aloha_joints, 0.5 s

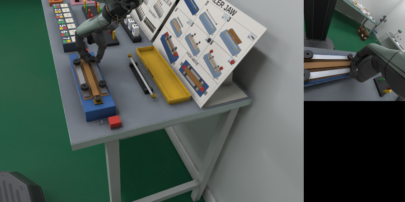R joints 5 44 28 24 -101 -140, 605 24 876, 0 1 -100, -69 72 0, 15, tips 20 40 148, 31 73 149, 8 76 150, -14 51 68. Torso joints 791. Base. Camera 375 -690 1361, 42 61 -68, 86 -51 7
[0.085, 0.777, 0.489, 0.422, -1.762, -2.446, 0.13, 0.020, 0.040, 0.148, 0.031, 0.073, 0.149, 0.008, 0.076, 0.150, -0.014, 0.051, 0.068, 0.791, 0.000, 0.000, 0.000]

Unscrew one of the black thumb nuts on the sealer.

[0.080, 0.793, 0.457, 0.414, -1.752, -2.464, 0.19, 0.019, 0.036, 0.148, 0.030, 0.077, 0.150, 0.009, 0.080, 0.150, -0.014, 0.051, 0.068, 0.791, 0.000, 0.000, 0.000]
